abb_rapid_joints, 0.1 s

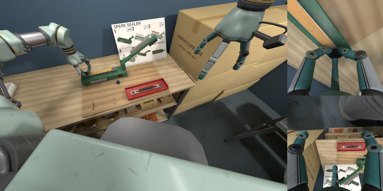R joints 113 36 -80 106 -115 136 114, 423 -160 329, 0 0 -100, 0 100 0, 142, tips 0 -82 147, 71 41 147, -71 41 147. L joints 109 64 -122 80 -106 92 -172, 495 505 94, 0 -1 -100, -92 -39 1, 20, tips 0 18 146, 16 -9 146, -15 -9 146. Torso joints 361. Base. Camera 96 16 544, 55 12 -83, 21 -98 0
T_ROB_R: MoveAbsJ [113.4,36.1,-79.9,105.7,-115.4,135.9,114.1], vmax, fine, tool0;
T_ROB_R: g_MoveTo 142.1;
T_ROB_R: Set_thumb [0.0,-81.8,146.7];
T_ROB_R: Set_index [70.7,40.8,146.7];
T_ROB_R: Set_middle [-70.7,40.8,146.7];
T_ROB_L: MoveAbsJ [108.9,64.0,-121.8,79.8,-106.2,92.1,-172.2], vmax, fine, tool0;
T_ROB_L: g_MoveTo 20.1;
T_ROB_L: Set_thumb [0.0,17.9,145.8];
T_ROB_L: Set_index [15.7,-9.1,146.4];
T_ROB_L: Set_middle [-15.4,-9.4,145.9];
Set_torso [361.1];
Set_base [0.0,0.0,0.0];

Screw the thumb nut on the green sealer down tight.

T_ROB_R: MoveAbsJ [113.5,36.1,-79.9,105.7,-115.4,136.0,114.2], vmax, fine, tool0;
T_ROB_L: MoveAbsJ [109.7,63.9,-122.9,79.8,-105.5,91.6,-172.1], vmax, fine, tool0;
T_ROB_L: g_MoveTo 5.4;
T_ROB_L: Set_thumb [0.0,6.8,140.7];
T_ROB_L: Set_index [1.6,0.4,138.4];
T_ROB_L: Set_middle [1.6,-1.6,136.6];
